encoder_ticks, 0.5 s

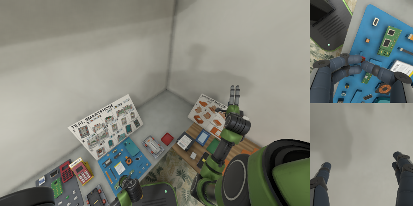R joints 40 0 138 1 -75 -19, 500 -538 1274, 87 -46 20, -3 34 94, 126, tips 0 -75 146, 12 74 147, -12 74 147. L joints -59 -34 111 -42 -96 -66, 215 166 785, 6 8 -99, 60 79 10, 0, tips 0 8 129, 12 -8 131, -12 -6 130. Torso joints 701. Base. Camera 110 -11 1707, 67 -9 -73, -13 -99 0
2508,2045,3621,2054,1195,1833,126,0,-75,146,12,74,147,-12,74,147,1377,1667,3312,1568,951,1301,0,0,8,129,12,-8,131,-12,-6,130,701,0,0,2048

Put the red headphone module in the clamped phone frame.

2508,2046,3620,2054,1195,1833,126,0,-75,146,12,74,147,-12,74,147,1486,1761,3298,1537,971,1161,0,0,7,129,12,-6,130,-12,-6,130,701,0,0,2048
